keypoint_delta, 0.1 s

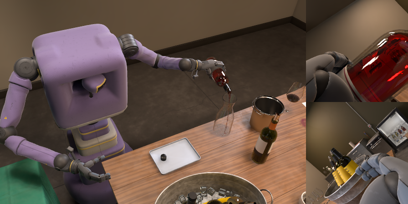R -205 1020 694, 94 1 33, 33 -2 -94, 83, tips 17 -12 104, 26 93 106, 7 93 106. L 368 933 1259, 66 75 9, -73 66 -16, 65, tips 17 2 106, 26 -78 107, 7 -78 107. Camera 1948, 0 68 74, 100 0 0

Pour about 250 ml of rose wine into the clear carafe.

R499500500t500500500i500500500m500500500 L500491498508492509488512501t501462500i500530492m500518497
